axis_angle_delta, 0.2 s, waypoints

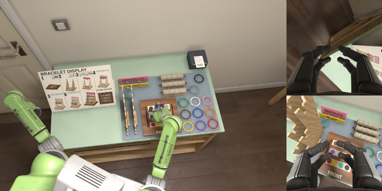R 567 -79 188, 49 45 -75, 72 -70 5, 17, tips 18 -20 146, 18 13 145, -18 18 146, -18 -13 145. L 321 594 125, 0 0 -100, 99 -15 0, 18, tips 18 17 146, 18 -17 147, -18 -17 147, -18 17 147. Base. Camera 69 -162 1474, 40 13 -91, 32 -95 1

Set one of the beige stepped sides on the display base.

right position: -2.0 5.1 1.9; rotation: 0.28 -0.23 -0.93 8.9; gripper: 0.1; thumb: 0.0 0.6 -0.2; index: 0.0 -0.5 -0.2; middle: 0.0 -0.7 -0.3; ring: 0.0 0.4 -0.2
left position: 0.0 0.0 0.0; gripper: 1.8; thumb: 0.0 0.0 0.0; index: 0.0 0.0 0.0; middle: 0.0 0.0 0.0; ring: 0.0 0.0 0.0
base: 0.0 0.0 0.0
